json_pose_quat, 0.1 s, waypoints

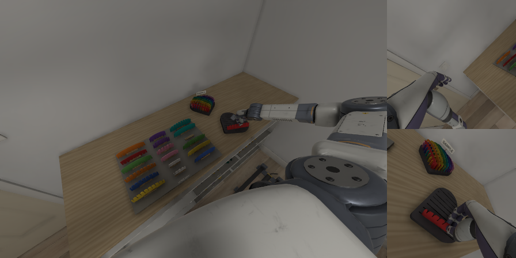R 486 -549 67, -6 -13 -99, 95 -32 -2, 0, tips 15 42 123, 21 55 123, 4 54 125, -10 41 67, -21 38 63. L 357 513 489, 0 0 -100, -100 0 0, 96, tips 15 12 123, 21 -106 124, 4 -106 125, -13 -107 122, -28 -104 102. Base. Head -26 50. Camera 119 -34 687, 57 -28 -77, -44 -90 0
{"right": {"position": [0.486, -0.549, 0.067], "rotation": [0.036, 0.808, 0.584, -0.063], "gripper": 0.000, "thumb": [0.015, 0.042, 0.123], "index": [0.021, 0.055, 0.123], "middle": [0.004, 0.054, 0.125], "ring": [-0.010, 0.041, 0.067], "little": [-0.021, 0.038, 0.063]}, "left": {"position": [0.357, 0.513, 0.489], "rotation": [0.000, 0.707, -0.707, 0.000], "gripper": 0.096, "thumb": [0.015, 0.012, 0.123], "index": [0.021, -0.106, 0.124], "middle": [0.004, -0.106, 0.125], "ring": [-0.013, -0.107, 0.122], "little": [-0.028, -0.104, 0.102]}, "base": [0.000, 0.000, 0.000], "head": [-0.460, 0.879]}

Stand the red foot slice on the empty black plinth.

{"right": {"position": [0.487, -0.543, 0.066], "rotation": [0.048, 0.809, 0.584, -0.051], "gripper": 0.001, "thumb": [0.016, 0.056, 0.118], "index": [0.021, 0.048, 0.120], "middle": [0.004, 0.049, 0.122], "ring": [-0.011, 0.040, 0.067]}, "head": [-0.447, 0.879]}
